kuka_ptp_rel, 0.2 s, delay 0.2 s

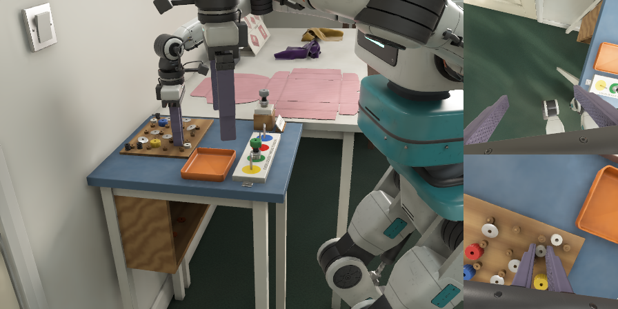R joints 98 34 -119 68 -73 71 37, 573 -280 22, 0 0 -100, 14 99 0, 20. L joints 117 33 -99 87 -67 98 -126, 481 166 258, 0 0 -100, 0 -100 0, 128. Torso joints 281. Base. Camera 544 917 561, -9 -89 -45, -99 12 -4

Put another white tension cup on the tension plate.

R: PTP_REL {A1 1.82, A2 0.61, A3 0.45, A4 1.07, A5 0.28, A6 1.74, A7 -0.15}
R: GRIP(14.0)
